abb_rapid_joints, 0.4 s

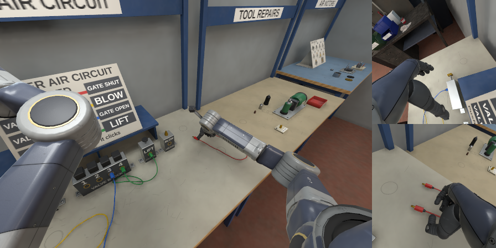R joints 39 65 -76 74 31 -74 94, 655 -250 54, 23 28 -93, 60 -79 -10, 14, tips 17 27 106, 17 68 108, 7 44 74, -10 40 66, -22 39 60. L joints -13 109 76 58 47 98 -111, 488 448 333, 6 -1 -100, 58 -81 5, 96, tips 15 12 123, 21 -106 124, 4 -106 125, -13 -107 122, -28 -104 102. Torso joints 589. Base. Camera 118 -22 601, 75 -20 -63, -25 -97 0
T_ROB_R: MoveAbsJ [38.7,65.0,-76.3,73.9,31.3,-74.4,94.3], vmax, fine, tool0;
T_ROB_R: g_MoveTo 14.2;
T_ROB_R: Set_thumb [17.0,26.6,106.2];
T_ROB_R: Set_index [17.2,67.8,107.9];
T_ROB_R: Set_middle [6.6,43.8,73.8];
T_ROB_R: Set_ring [-10.1,40.1,66.3];
T_ROB_R: Set_little [-21.6,39.2,59.9];
T_ROB_L: MoveAbsJ [-13.3,108.7,76.4,58.0,47.5,98.1,-110.7], vmax, fine, tool0;
T_ROB_L: g_MoveTo 96.0;
T_ROB_L: Set_thumb [15.0,12.0,123.1];
T_ROB_L: Set_index [21.1,-105.7,124.2];
T_ROB_L: Set_middle [3.9,-106.2,125.3];
T_ROB_L: Set_ring [-12.6,-106.9,121.5];
T_ROB_L: Set_little [-28.2,-104.4,102.2];
Set_torso [588.7];
Set_base [0.0,0.0,0.0];

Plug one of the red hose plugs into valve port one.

T_ROB_R: MoveAbsJ [40.3,62.2,-79.2,73.0,28.0,-68.1,93.0], vmax, fine, tool0;
T_ROB_R: g_MoveTo 14.1;
T_ROB_R: Set_thumb [17.0,26.7,106.1];
T_ROB_R: Set_index [17.0,67.8,107.4];
T_ROB_R: Set_middle [6.6,43.7,73.1];
T_ROB_R: Set_ring [-10.1,40.2,66.4];
T_ROB_R: Set_little [-21.1,39.3,59.3];
Set_base [-0.2,0.0,0.0];
